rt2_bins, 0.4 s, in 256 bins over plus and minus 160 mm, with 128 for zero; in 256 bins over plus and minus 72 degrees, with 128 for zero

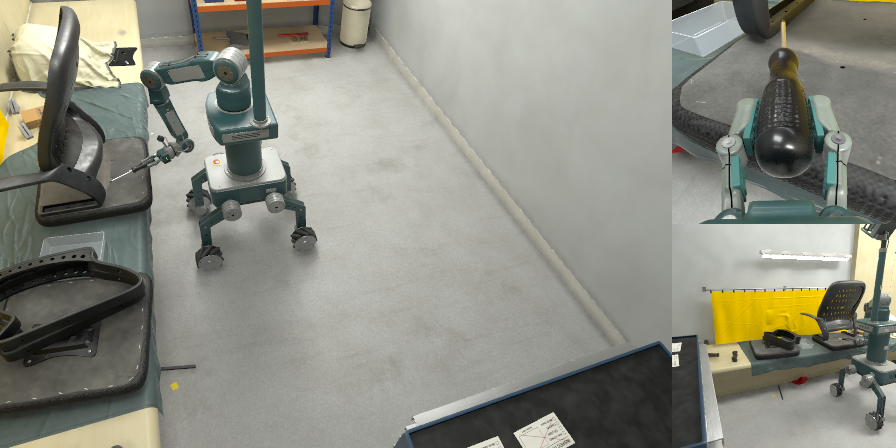R 442 -51 129, 90 43 -6, 43 -90 -1, 31. Base. Camera 219 1667 1569, -27 -60 -75, -94 32 9

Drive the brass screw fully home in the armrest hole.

0 109 111 170 111 142 122 255 128 128 128
